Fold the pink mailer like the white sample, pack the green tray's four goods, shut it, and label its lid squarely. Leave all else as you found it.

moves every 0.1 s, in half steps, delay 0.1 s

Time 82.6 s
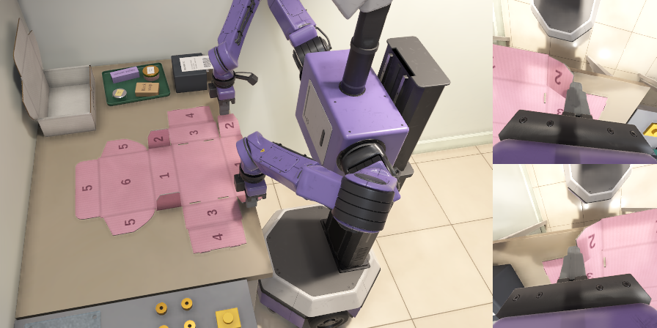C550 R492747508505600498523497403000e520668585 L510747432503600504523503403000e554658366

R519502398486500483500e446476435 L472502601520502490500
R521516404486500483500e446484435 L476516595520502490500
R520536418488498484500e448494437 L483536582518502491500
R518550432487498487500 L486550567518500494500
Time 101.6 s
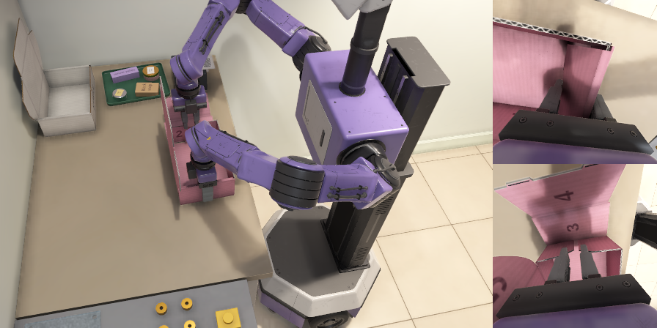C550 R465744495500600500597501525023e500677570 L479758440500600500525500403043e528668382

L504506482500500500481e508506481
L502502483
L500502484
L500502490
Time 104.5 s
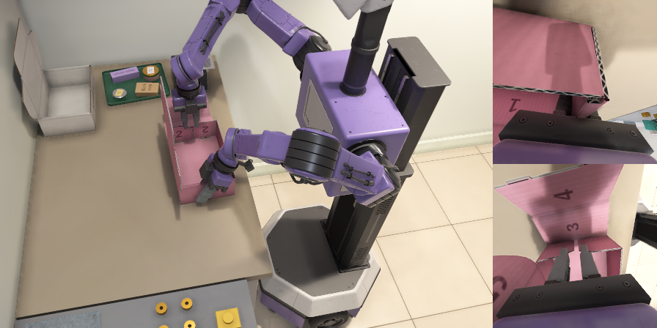C550 R465744495499600500597501525023e501677571 L475757436453587484524495403015e534655389

R485430558499532498500 L496504501
R474436574500556500493e540482537
R468462582502576499500e537490537 L498504497
R466478583502584499495e534496537
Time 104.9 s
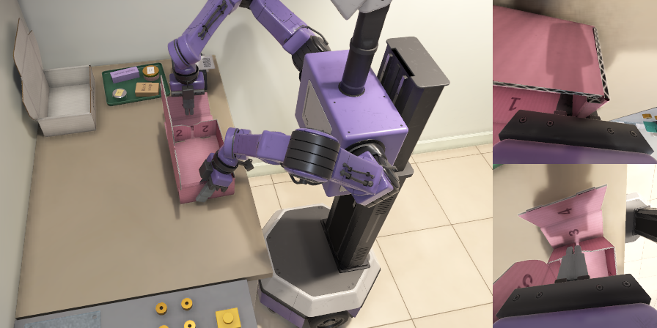C550 R462733506500600500600500498003e507674577 L475756437452586485524497403014e534655389

R470492585502588499500e534500537
R478498586500590500500
R484508584500588500500
R488516578500588500500
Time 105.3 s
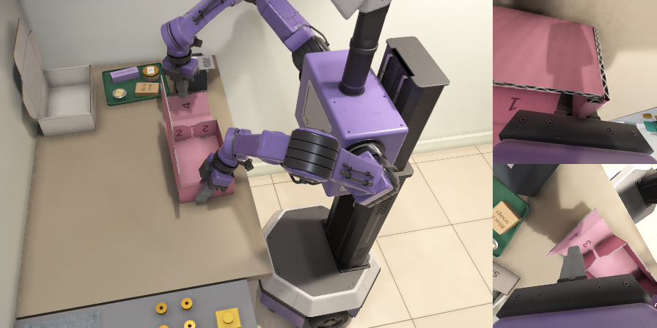C550 R458732520500600499586500449000e513674584 L475756437452586485524497403014e534655389

R492538557502588499500
R496562537502588499500e510514515
R498586514502588499500e498514507
R500596503500582500500e487518500
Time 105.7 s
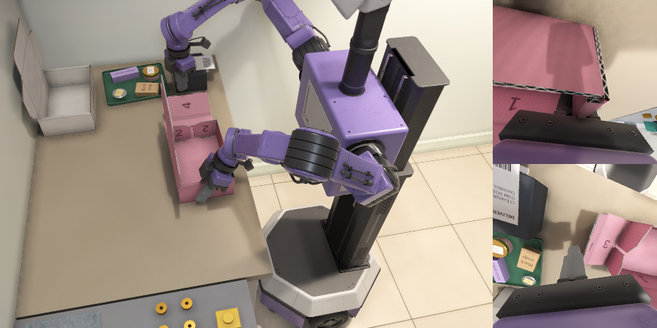C550 R457738528500600500554500416000e516676587 L475756437452586485524497403014e534655389

R500572497500558500500
hold
R500510497500510500500
hold
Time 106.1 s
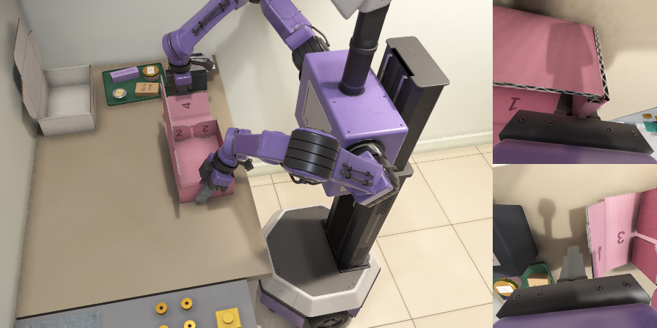C550 R457749528500600500525500403000e514677586 L475756437452586485524497403014e534655389

hold
R507494467
R514488433
R519480414
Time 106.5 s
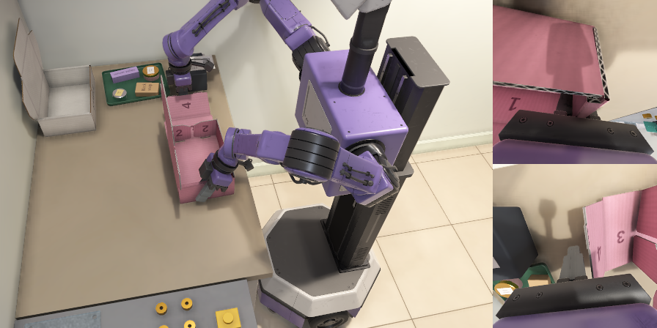C550 R458749526500600500525500403000e513675584 L475756437452586485524497403014e534655389

R520476418e477468455
R516470436
R515464448
R513462452
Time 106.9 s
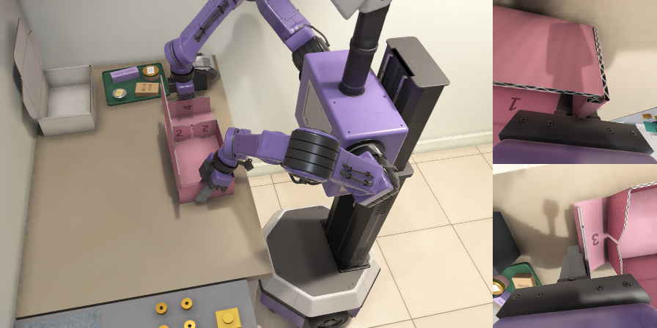C550 R461745513500600500525500403000e510669577 L475756437452587485524497403014e535655389

R513466449
R512474447
R512482447498500501510
R510488451e488488471
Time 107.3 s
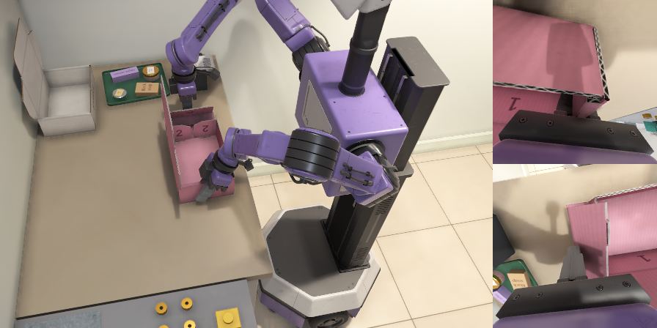C550 R463739503500600500525500403000e509664570 L475756437452587485524497403014e534655389

R511494456498500501540
R511500456500500500540
R511508456500500500527
R507524461
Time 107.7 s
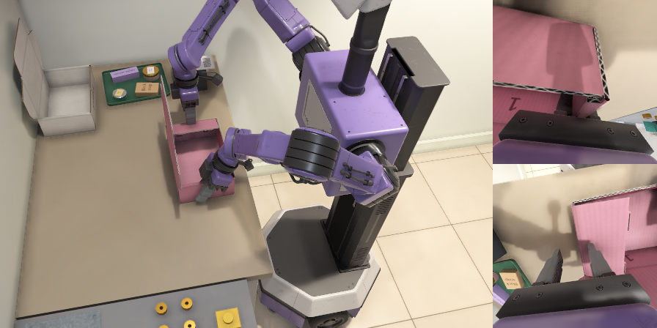C550 R465738496500600500525500403063e507663565 L475756437452587485524497403014e534655389

R506540472
R503552485
R503554488499500498491e480520490
R501556492e479524493
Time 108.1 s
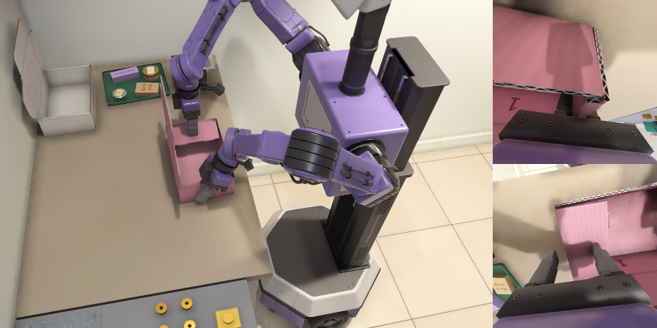C550 R466745491500600500525500403057e504664561 L475756437452587485525497403014e534655389

R500560497500500500494e478526495
R500562503
R499560506500500500496
R497546510
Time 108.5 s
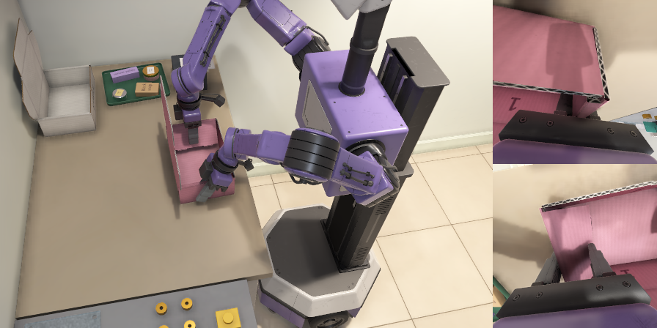C550 R466754491500600500525500403047e500668561 L475756436452587485525497403014e534655389

R496530511500500500495
R494512515
R494504518500500500482
R495500517
